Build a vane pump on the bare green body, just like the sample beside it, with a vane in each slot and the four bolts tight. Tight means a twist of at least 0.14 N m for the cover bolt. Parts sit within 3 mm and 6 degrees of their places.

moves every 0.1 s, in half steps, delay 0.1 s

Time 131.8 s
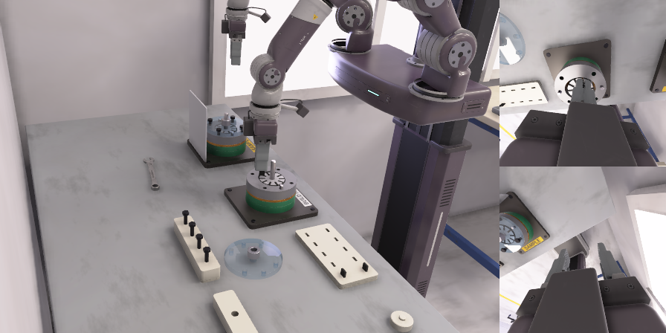C528 R495619649500600500492500600056e540509642 L516644519501600499492501600003e559533532

hold
L502500500
L502504500502500500500
L502508500
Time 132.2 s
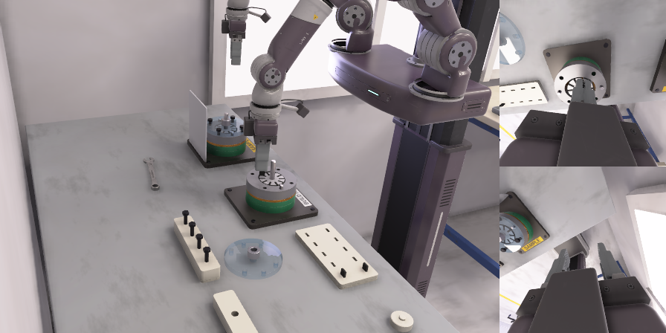C528 R495619650500600500492500600056e540509642 L516644519501600499492501600003e559533532

L504508499
L504510499
L504510499
L502510500
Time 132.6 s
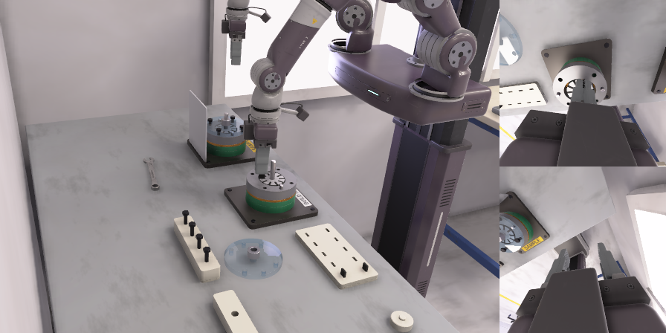C528 R495619650500600500492500600056e540509642 L516646519501600500492500600003e558535532

L502510500
L504510499
L504510499
L504508499
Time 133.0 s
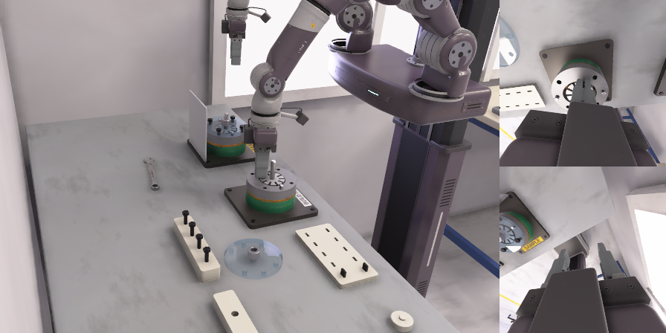C528 R495619650500600500492500600056e540509642 L516649519501600500492500600003e558536531

L502504500
hold
hold
hold
L504498499500500500511
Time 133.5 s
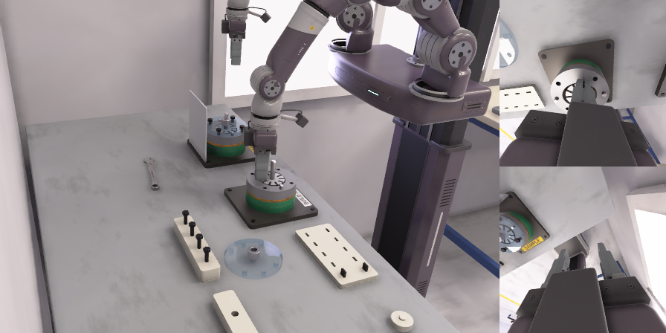C528 R495619650500600500492500600056e540509642 L516650519501600500492500600003e557537531

hold
hold
hold
L502488500
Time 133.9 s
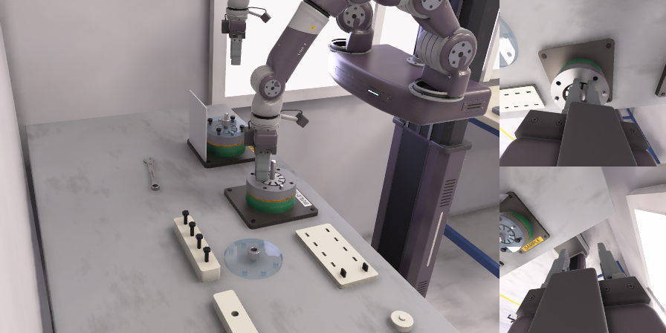C528 R495619650500600500492500600056e540509642 L516650519501600500492500600014e557537531

L502470500
L505446495
L510422488
L521416468500510500500
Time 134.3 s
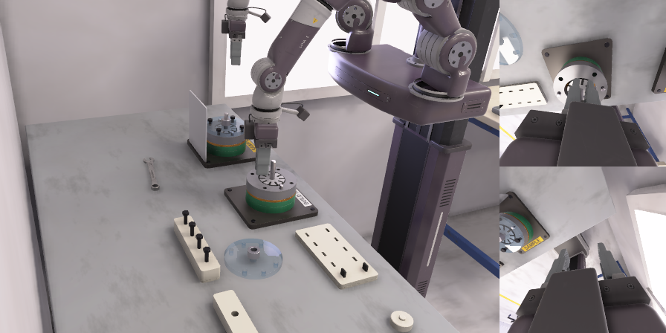C528 R495619650500600500492500600056e540509642 L517644519501600500492500600014e559533532

L537432443500528500500
L552460421502544500500
L560494407502552498500
L559520405500554498500
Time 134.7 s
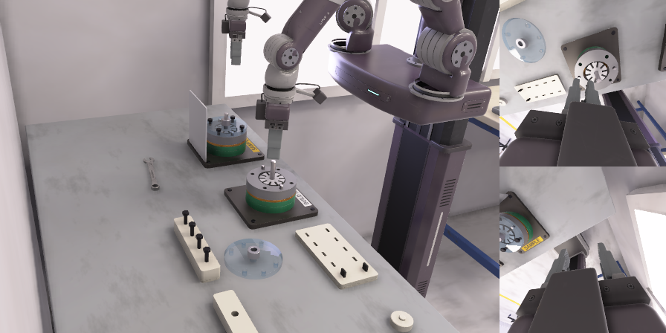C528 R495619650500600500492500600056e540509642 L523629508500600501510499599014e569523527

L559532405498552498500
L562536407498550500500
L562536407498550500500
L562536407498548498500
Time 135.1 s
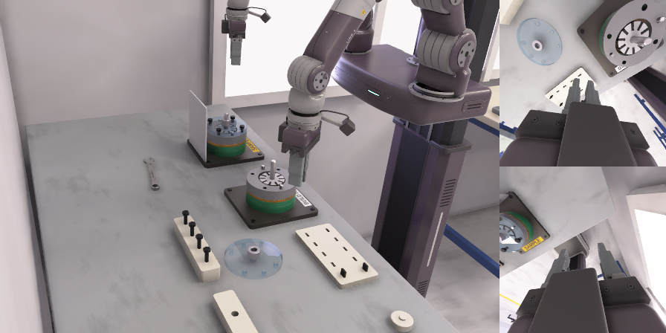C528 R495619649500600500492500600056e540509642 L535635488500600501547499588014e573527515

L559536405498548498500
L560540407498552500500
L560544409498558500500
L555548416498552500500
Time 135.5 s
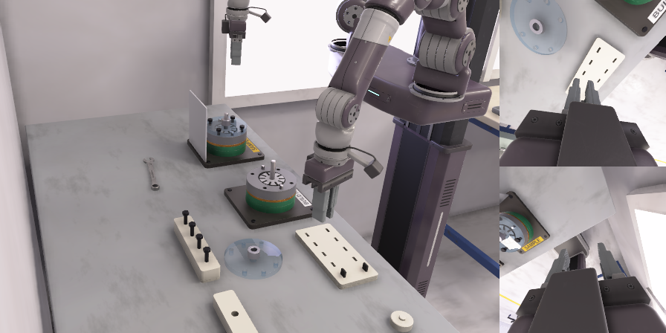C528 R495619649500600500492500600056e540509642 L547644468500600501576499565014e578534501

L545554430498534500500
L532554450498518500500
L518546475
L507532493
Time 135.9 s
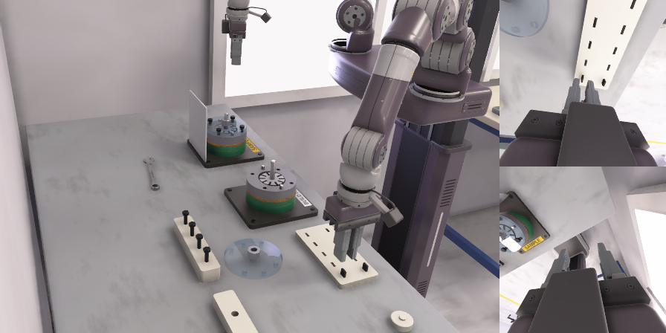C528 R495619649500600500492500600056e540509642 L556655452500600502591499542014e582546491

hold
L502502502
L502498502498500500500
hold
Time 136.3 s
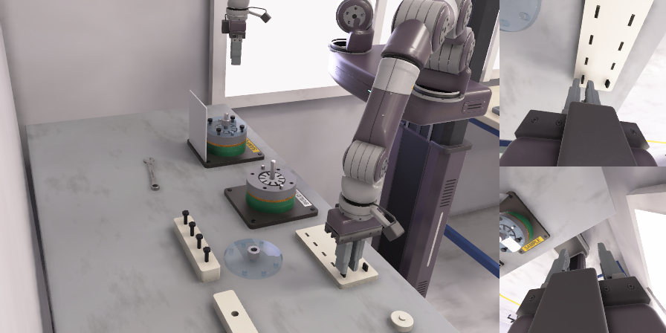C528 R495619649500600500492500600056e540509642 L557659451500600501591499541014e582549489

hold
L500510502
L498520502500502500500
hold
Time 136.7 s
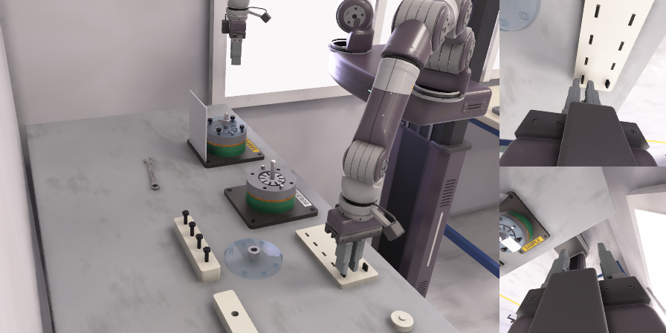C528 R495619649500600500492500600056e540509642 L557660451500600500591500541014e581550489

L500502500
hold
L502498502500500500486
hold
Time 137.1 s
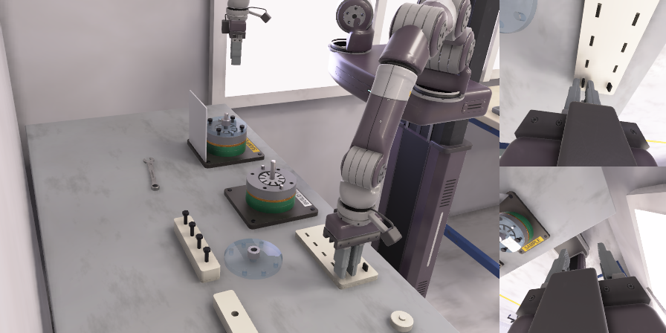C528 R495619649500600500492500600056e540509642 L557662451500600500591500541014e581551489

hold
hold
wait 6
L501480504
L501464506
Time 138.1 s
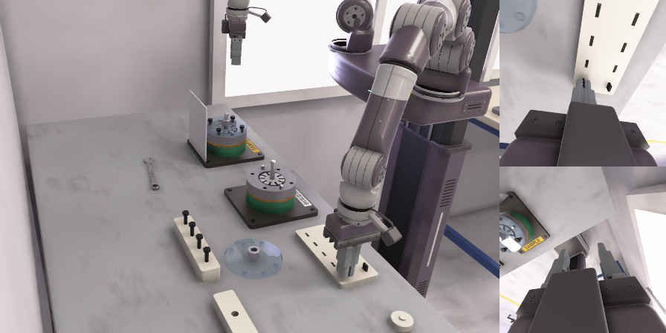C528 R495619649500600500492500600056e540509642 L557662451500600501591499541003e581551489

L493456519
L484458539500496500500
L476464565500472500500
L467468584500448500500
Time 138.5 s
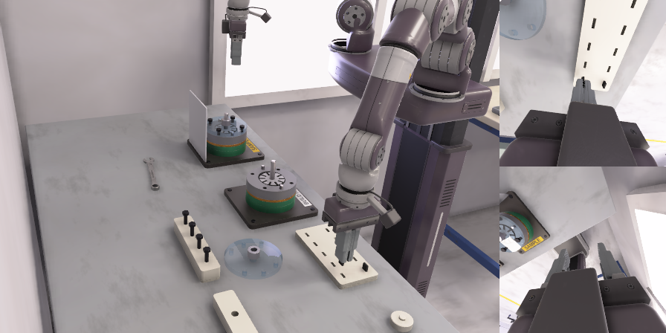C528 R495619649500600500492500600056e540509642 L555654456500600500591500542003e581544493

L463472595502442500500
Re502500500 L460472602502442502500e470458552
L458472604502444502500
L459472606502446502500
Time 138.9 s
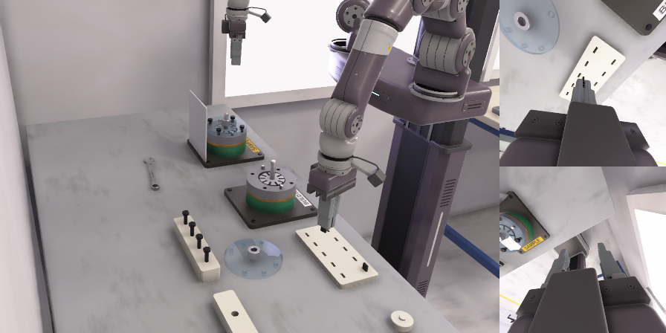C528 R495619649500600500492500600056e540509642 L546647478500600499563501577003e574531508

L461474606504446499500
L460474604504446499500
L458476604502442502500
L458480604502438502500
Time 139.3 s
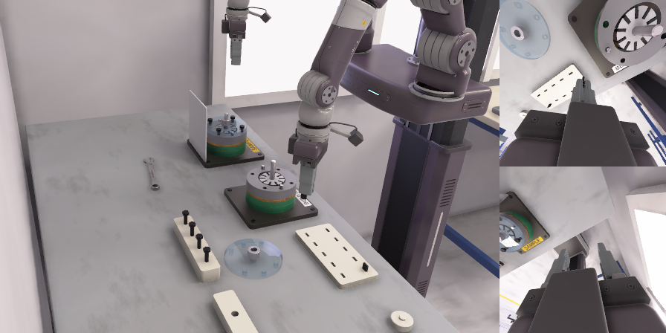C528 R495619649500600500492500600056e540509642 L539642497501600499533500594003e571527518

L463488593502448502500
L468498578502462502500
L480514552502478502500
L492524526
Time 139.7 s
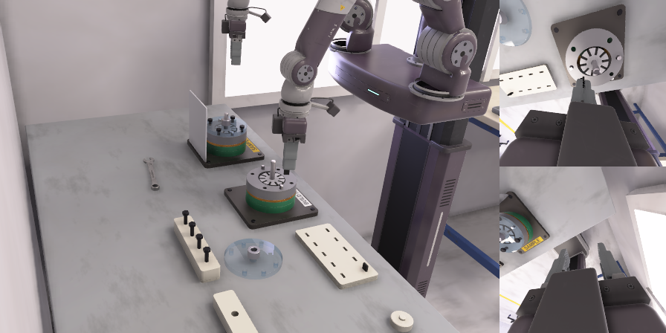C528 R495619650500600500492500600056e540509642 L531640517501600499496501600003e567524531

L497518509
hold
hold
hold
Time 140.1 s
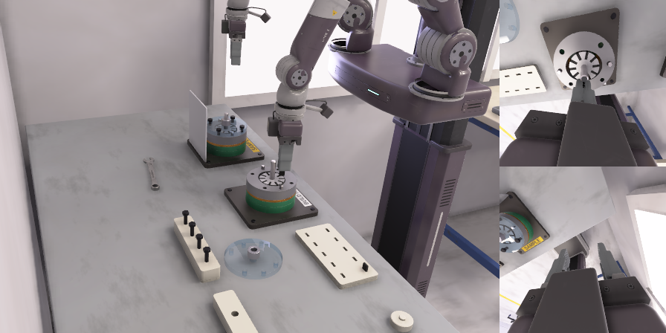C528 R495619649500600500492500600056e540509642 L530644521500600500492500600003e565527532

hold
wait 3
L502498498
hold
hold
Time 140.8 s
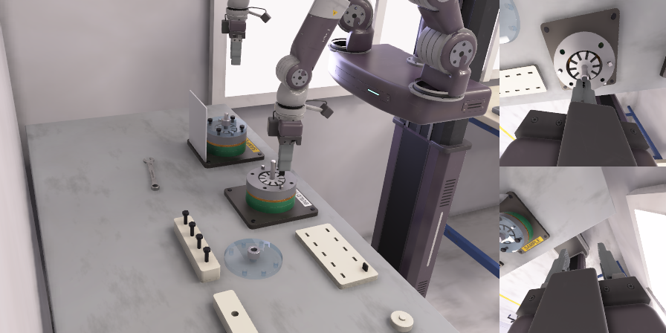C528 R495619650500600500492500600056e540509642 L530643520500600500492500600003e565527532

hold
L504502499
L504506499502502500500
L504508499
L504510499
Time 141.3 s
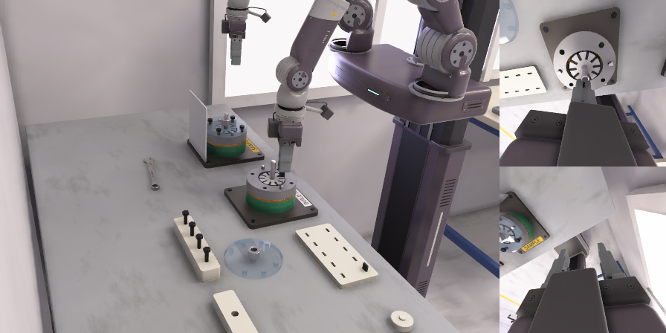C528 R495619650500600500492500600056e540509642 L530644520501600501493499600003e564527531

L504510499
L502510500
L502510500
L502510500
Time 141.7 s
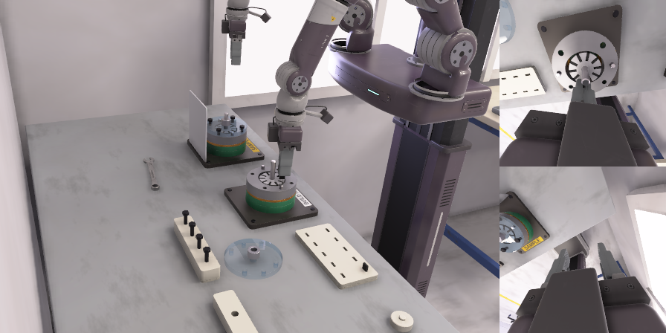C528 R495619650500600500492500600056e540509642 L530647520501600501493499600003e563529531

L502510500
L502510500
L502506500
L502502500
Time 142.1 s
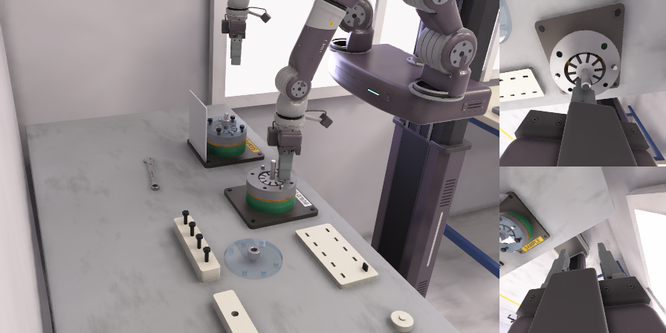C528 R495619650500600500492500600056e540509642 L530649520501600501493499600003e562531530

hold
hold
L502498500500500500511
hold
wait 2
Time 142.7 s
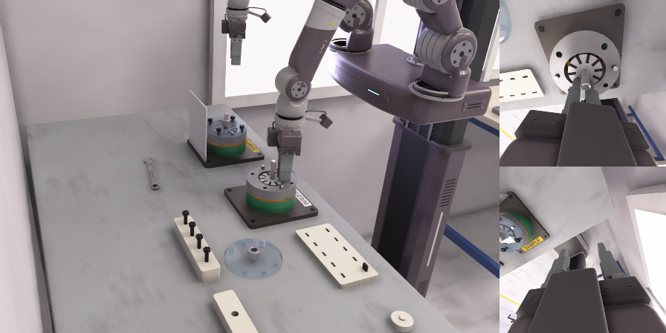C528 R495619650500600500492500600056e540509642 L530650520501600501493499600014e562531530

L504490497
L509474490
L520468472500508500500
L538478445500526500500
